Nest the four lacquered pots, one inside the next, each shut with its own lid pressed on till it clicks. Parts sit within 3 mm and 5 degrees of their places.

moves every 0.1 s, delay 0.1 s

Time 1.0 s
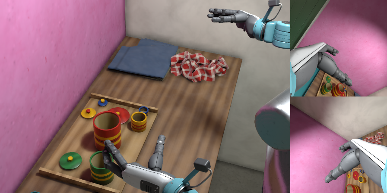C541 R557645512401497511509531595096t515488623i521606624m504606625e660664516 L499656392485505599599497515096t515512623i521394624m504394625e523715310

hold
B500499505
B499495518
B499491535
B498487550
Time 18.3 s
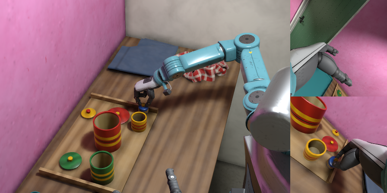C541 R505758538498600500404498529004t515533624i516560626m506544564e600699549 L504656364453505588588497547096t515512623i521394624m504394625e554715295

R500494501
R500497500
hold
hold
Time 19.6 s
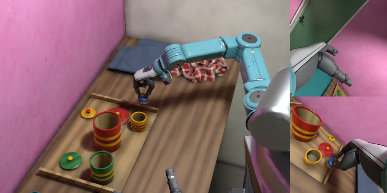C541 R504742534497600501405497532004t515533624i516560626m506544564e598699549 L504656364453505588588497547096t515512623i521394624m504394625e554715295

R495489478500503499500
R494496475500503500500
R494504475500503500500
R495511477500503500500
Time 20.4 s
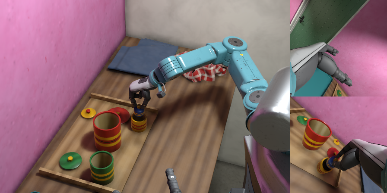C541 R501745519498600501408498539004t515533624i516560626m506544564e587703548 L504656364453505588588497547096t515512623i521394624m504394625e554715295

R500502500
hold
hold
hold
R500502500
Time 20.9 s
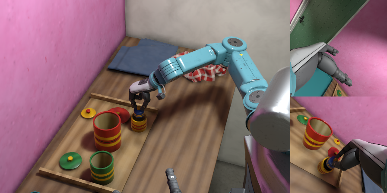C541 R501745519498600501408498539004t515533624i516560626m506544564e587703548 L504656364453505588588497547096t515512623i521394624m504394625e554715295

R500505500
R500511500
R500515501
R499519501
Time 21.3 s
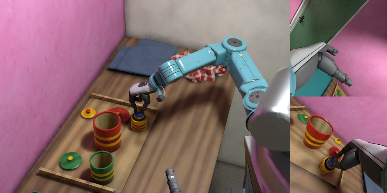C541 R500750519498600501408498539004t515533624i516560626m506544564e587703548 L504656364453505588588497547096t515512623i521394624m504394625e554715295

R499521501
R500520500
R500515500
R500509500
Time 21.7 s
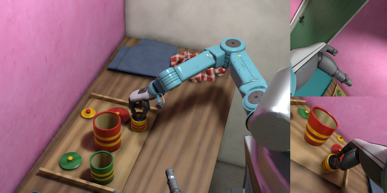C541 R500757519498600501408498539004t515533624i516560626m506544564e587704548 L504656364453505588588497547096t515512623i521394624m504394625e554715295

R500505500
hold
hold
hold
R500500500t500504499i501496499
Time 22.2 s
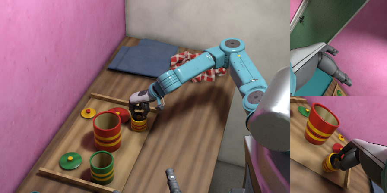C541 R500759519498600501408498539004t515533624i516560626m506544564e587704548 L504656364453505588588497547096t515512623i521394624m504394625e554715295

Rt499500500i500499500
Rt500499500i500501500
Rt500498500i499502500
hold
